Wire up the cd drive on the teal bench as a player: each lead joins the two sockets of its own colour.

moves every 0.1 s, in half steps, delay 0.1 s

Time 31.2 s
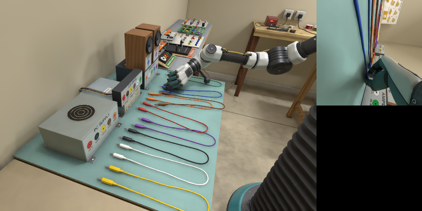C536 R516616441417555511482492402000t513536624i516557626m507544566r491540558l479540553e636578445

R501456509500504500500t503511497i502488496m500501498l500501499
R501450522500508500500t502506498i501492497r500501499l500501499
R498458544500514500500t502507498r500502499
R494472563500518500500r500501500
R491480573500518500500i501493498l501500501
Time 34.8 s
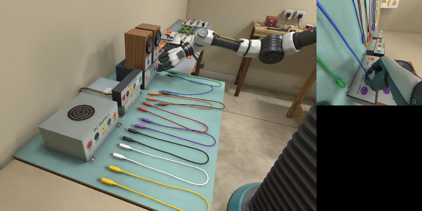C536 R507604464422558522468493406000t513537624i519556626m507545563r490543556l478542551e626567449

hold
R494496498t504519493
R489496501
R487494502
R487496502
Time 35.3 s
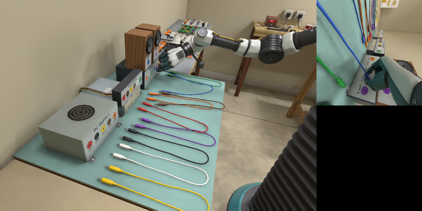C536 R507604464422558523468493406000t513537624i520556626m507545563r490543556l478542551e625567449

R491496501
Rt504519493
hold
hold
R489496503t505525489i501474487
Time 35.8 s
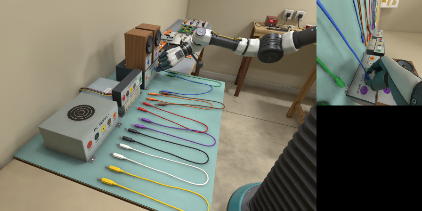C536 R506604464422558522468493406000t514537624i520556626m507545563r490543556l478542551e623566448

R484496503t506526488i502473486
R485496501
R487496500
R489494503
R490492505
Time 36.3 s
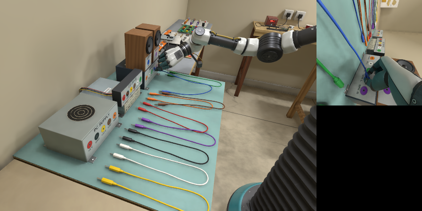C536 R505604464422558522468493406000t516536624i516556625m507545562r490543556l478542551e622565447

R491494508
R491498508t501527489
R492500506
R491502503
hold
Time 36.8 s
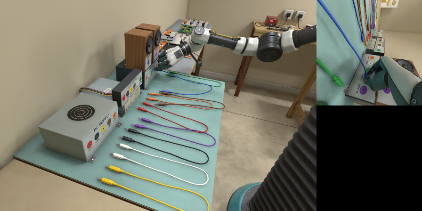C536 R505604464421558522468493405000t518537624i516556625m507545562r490543556l478542551e621565447

R491498503
hold
hold
hold
hold
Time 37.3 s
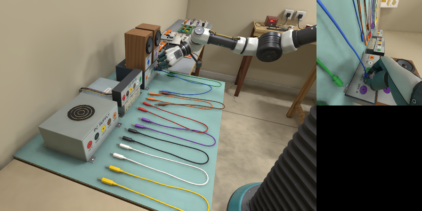C536 R505604464421558522468493405000t518537624i516556625m507545562r490543556l478542551e621565447

R497498501t500514495i503486495
R500496500t500499500i500499500
Rt500498500i499502500
R502498501t500496500i499503500
R509498499501502503500t499495500i499505499m500500502r500499502l500499501
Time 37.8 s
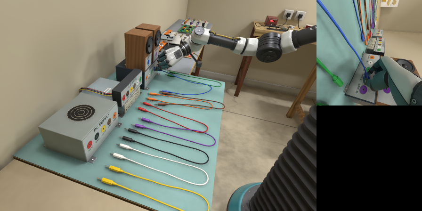C536 R504604465421558522468493406002t518534624i516558626m507545562r490543556l478542551e622565447

R519500494t498496500i499506499m500497504r500500504l501497503
R521500492501500503500t498498500m500499507r500499504l501498505
R518498491503498505500t498500500i500502500m499500504
R511496493i500500501m499500503r500497504l500500502
R508498496500500500500m500500502r500498504l500500502
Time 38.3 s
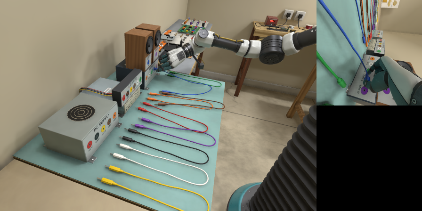C536 R508605464420555523468493406009t516530624i515564625m506543569r490542561l479539556e627568449

Rm500500502r500499505
Rm500500502r500500502l500500502
R503496497m500500502r500500502l500500502
Rm500500502
Rm500500502
Rm500500502
Rt500505500i501494500m500501502
hold
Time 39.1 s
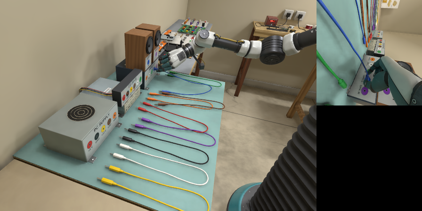C536 R508605464420556523468493406008t515530624i515564626m507543573r490540566l478539559e628569450

R502496494i501494500
Rt500504500i500499499
R503496497t500501500i500497499
Rt501513495i502486495m500500498r500500498l501500499
Rt503525489i505474489m500500497r500500497l501500497
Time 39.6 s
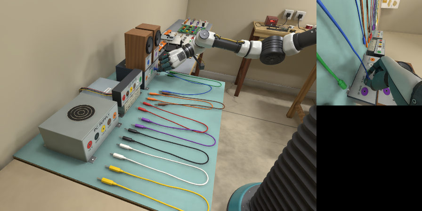C536 R508605463420556523468493406001t515535625i516558626m507544574r490540566l478539559e628569450

R498494499t504532484i506468483m500500497r500500497
R493494502m500500497r500500497l501500497
R489492503m500500497r500500497
R486492504t503530485m500500497r500500497l500501498
R485494501m500500497r500500497l500500498
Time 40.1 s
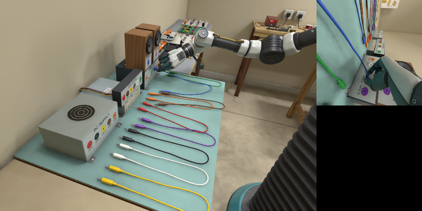C536 R507605463420556523468493406000t516537624i517557625m507544569r490540562l479539555e626568449

hold
R489492503m500500497r500501497l500501498
R490492505
Rm500500497
R490494505r499501499l500501499
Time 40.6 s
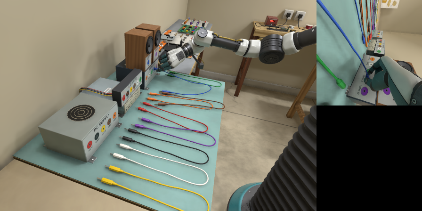C536 R507605464421556522468493405000t517537623i517557625m507544565r491541558l479541552e625567448

R490496505
R489498503m500501499r500501499l500501499
R489496503
R489494503
Rr499501499
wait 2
R493494502t500516494i502483493
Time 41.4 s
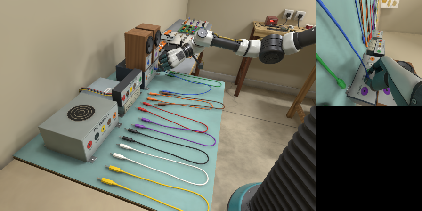C536 R507605464420556522468493405000t517537623i517557625m507545563r490542556l478542551e625567448

R500494500t500499500i500499500r501500500
R507484498t500498500i500502500
R516470497t500497500i500504500
R531462502t500497500i500503500
R549464510i500503500m500500502r500499502l500499501
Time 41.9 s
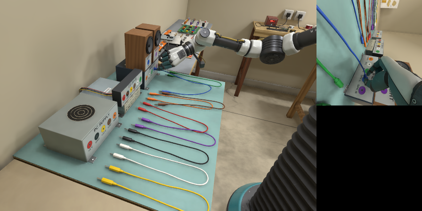C536 R508603464420556523468493406003t516534624i516559625m507545563r491542556l478542551e628568451

R559476524t499498500i499502500m500498504r499499504l500498504
R561490533i499502500m500497505l501497504
R547500530t499499501m500499506r500499506l501499505
R532502519
R515502507m500500503r500500504l500500503
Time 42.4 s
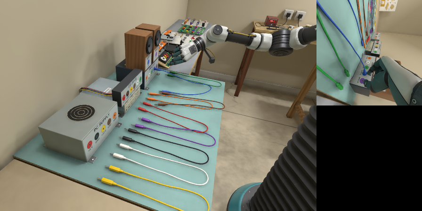C536 R522599471420556523468493406007t515531624i515563625m507543570r490540562l479539556e643565464

Rm499500502r500500502
R503498499m499500502r500500502l500500502
Rm500500502
Rm500501502
hold
R501498496
R501506496
